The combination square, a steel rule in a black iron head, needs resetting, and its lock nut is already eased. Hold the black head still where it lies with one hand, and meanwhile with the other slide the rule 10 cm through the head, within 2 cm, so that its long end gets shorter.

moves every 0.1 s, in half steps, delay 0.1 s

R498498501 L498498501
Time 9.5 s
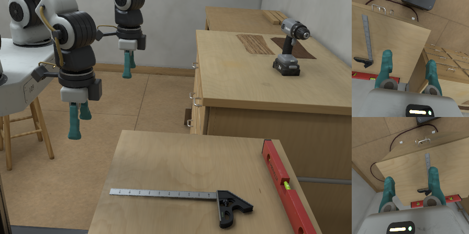C526 R455592417500600500502500600072e400492447 L471587494500600500501500600072e412496529

hold
Le510500515
R497498503 L497500503e516502526
Le517502530
Le517504527
Le517504527
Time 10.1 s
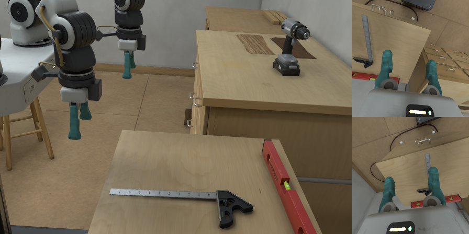C526 R455592417500600500502500600072e400492447 L471588494500600500501500600072e415497533

R505500503500500497460 L497498497499500498478
R518502506502502496460 L497504487499500496500
R537506511503504495460 L497510471499500493500
R560514516505506491467 L499520454501500489500
R581522519507508486500 L501528442500500484500
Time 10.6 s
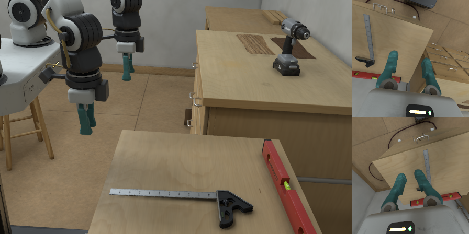C526 R460593418503600502504498600013e403492446 L471589490503600500501500600050e417498535

R597528524509510482500 L501538432499500480500
R604532526510510481500 L500544428498500478500
R607536526510510481500 L499550426498500478500
R605540527510510481500 L498552429498500478500
R605542527509512480500 L498554432499502477500
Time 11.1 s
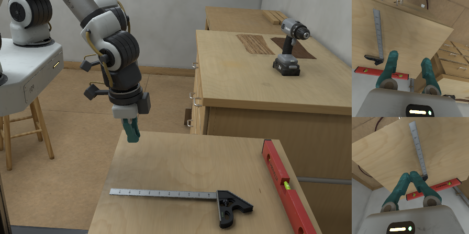C526 R485601423516598509511489599000e418499441 L471600472519598500501500600050e422503525

R603544527511512478500 L498556434499502477500
R603548527511512478500 L499558436499500477500
R601550526509510480500 L499560436498500476500e498548432
R600552524509510480500 L499560439498500476500e494554430
R600554524511510478500 L499564442499500477500e487558428
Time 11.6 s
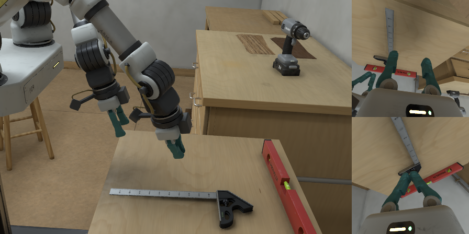C526 R511613429532594515517479596000e433513436 L472615456537593500502500600050e423513508

R597556524511512478500 L500564443498500478500
R593558525509512480500 L500564443498502478500
R587560521509512480500 L499564449499502477500
R576556520509510482500 L500558456499500480500
R561548514506508485500 L498548466499500483500
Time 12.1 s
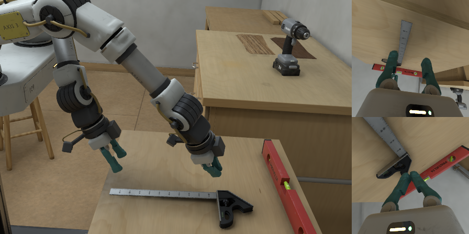C526 R534628434547586519522468592000e446535434 L472631442552585500502499600050e418529491

R543536511504506489500 L498534476498500488500
R525520508504504492500 L498520488498500491500
R511508504 L499508496
hold
hold
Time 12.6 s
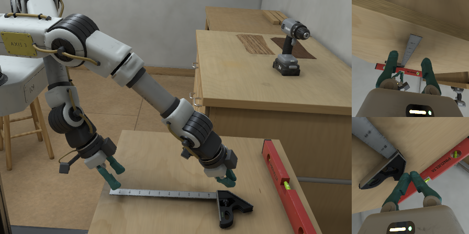C526 R543635436553582520523463590000e449549435 L472638437559581499501500600050e415539485

hold
hold
R497498503
R495496504 L498496504
hold
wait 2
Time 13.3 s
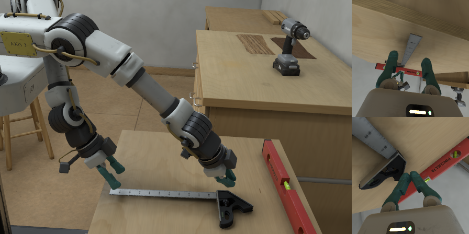C526 R542635436554582520523463590000e449549435 L472638437559581499502500600050e415539485

R497506503 L497508503
R497516503 L498518504
R500528503 L500528503
R500530503 L501530502
R498528501 L498528501
R497520503 L497522503
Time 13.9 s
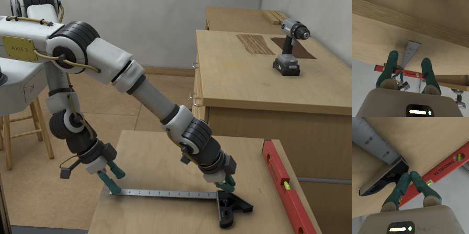C526 R543640436553582520523463590000e450554435 L472643437559581499501500600050e415543484

R497512503 L497514503
R497508503 L498506501
R497506503500500500500
hold
hold
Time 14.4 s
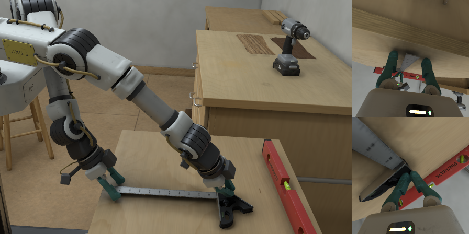C526 R543643436554582520523463590000e450557436 L472646437559581499501500600050e415546483

L500498503500500500467
hold
hold
hold
hold
hold
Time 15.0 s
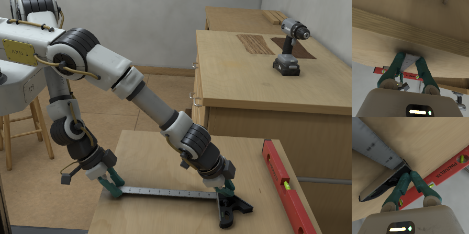C526 R543643436554582520523463590000e450557435 L472646437559581499501500600024e415546483

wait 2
L506498501500500500490
L518498500
L534498500
L547498500
L554498500
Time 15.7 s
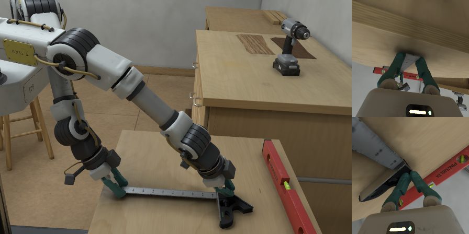C526 R543643436554582520523463590000e450557436 L474646437558581499501500600024e417548484

L560498500
L562498500
L561498502
L552498501499500498500
L544498503
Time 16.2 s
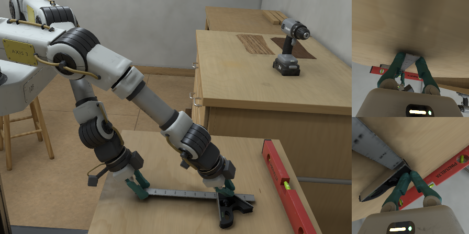C526 R543643436554582520523463590000e450557435 L490646437558581499502499600024e425556488

L530498501
L517498502
L506498501
hold
hold
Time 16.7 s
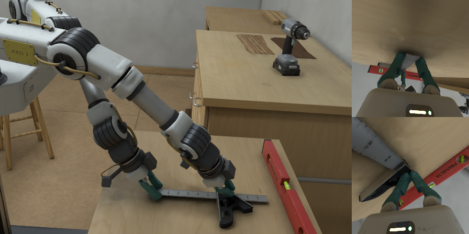C526 R543643436554582520523463590000e450557435 L497646437559581499502499600024e428561490

L498498501499500498512
hold
hold
hold
hold
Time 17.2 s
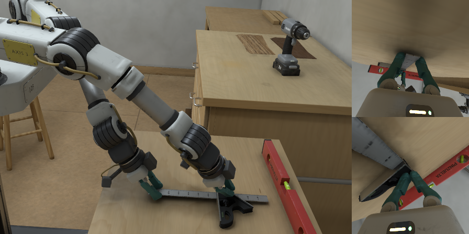C526 R543643436554582520523463590000e450557435 L497646437559581499502500600024e428561490

hold
R497504503 L498496501
R497494503 L498484501
R494478502 L500470503500500500536
R490450500 L496446508
R485424497500500500540 L491426515
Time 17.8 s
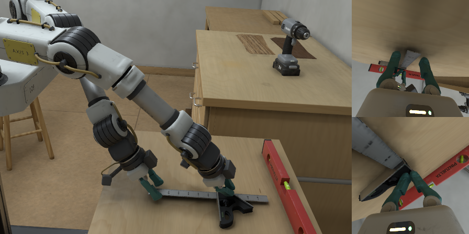C526 R543642436554582520523463590000e450555435 L497644437559581499502500600050e428558490

R472408494500500500540 L488410526e502402519
R461406491500500500540 L485408538e498398525
R456418487500500500540 L484418544
R459436487500500500540 L483436542
R470458491500500500533 L487460531
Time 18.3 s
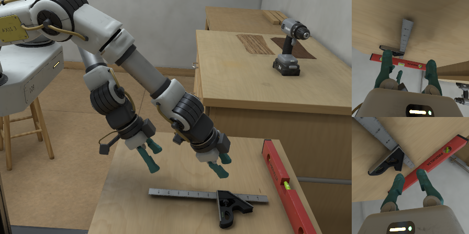C526 R537624434554582520523463590026e444534432 L495626442559581499502500600072e426535494

R483476496 L492476519
R492490499
hold
R497496503
L497498503
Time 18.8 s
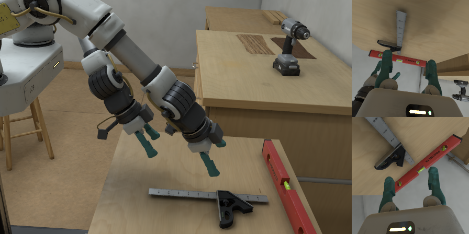C526 R532617432554582519523463590072e441527430 L493619447559581499502500600072e425528496

hold
hold
hold
hold
hold
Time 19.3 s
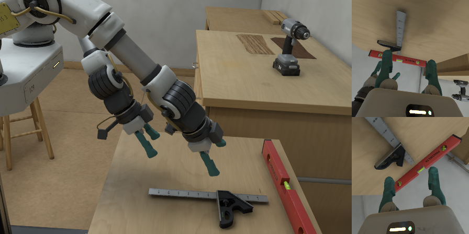C526 R532616432554582520523463590072e441527430 L493619447559581499502500600072e425528496

hold
hold
hold
hold
hold
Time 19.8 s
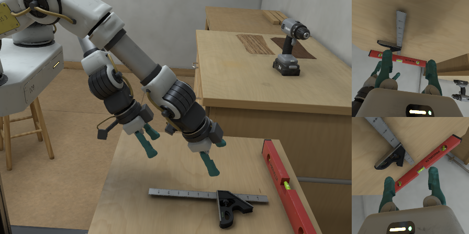C526 R532616432554582520523463590072e441527430 L493619447559581499502500600072e425528496

done
